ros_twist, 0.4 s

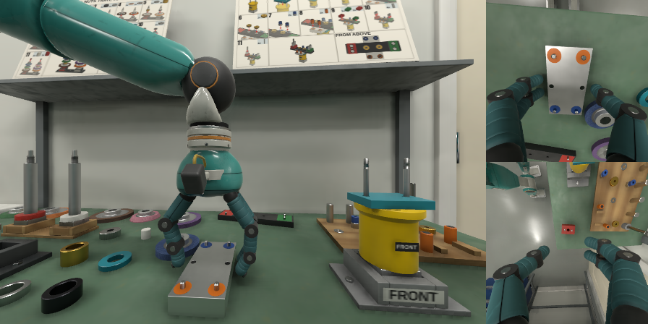R 347 -347 235, 0 0 -100, 100 -5 0, 53, tips 0 -36 145, 12 34 147, -12 35 147. L 413 54 28, 0 0 -100, 3 100 0, 72, tips 0 45 145, 12 -44 147, -12 -44 147. Base. Head 2 0. Camera 189 3 160, 100 3 0, 3 -100 0

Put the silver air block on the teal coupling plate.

right_twist: {linear: {x: 0.000, y: 0.000, z: 0.000}, angular: {x: 0.00, y: 0.00, z: 0.00}}
right_gripper: {position: 0.053}
right_thumb: {thumb_x: 0.000, thumb_y: 0.000, thumb_z: 0.000}
right_index: {index_x: 0.000, index_y: 0.000, index_z: 0.000}
right_middle: {middle_x: 0.000, middle_y: 0.000, middle_z: 0.000}
left_twist: {linear: {x: 0.000, y: 0.001, z: -0.013}, angular: {x: 0.00, y: 0.00, z: 0.00}}
left_gripper: {position: 0.070}
left_thumb: {thumb_x: 0.000, thumb_y: -0.007, thumb_z: 0.001}
left_index: {index_x: 0.000, index_y: 0.007, index_z: 0.000}
left_middle: {middle_x: 0.000, middle_y: 0.007, middle_z: 0.000}
cmd_vel: {linear: {x: 0.000, y: 0.000}, angular: {z: 0.000}}
head: {pan: 0.00, tilt: 0.00}
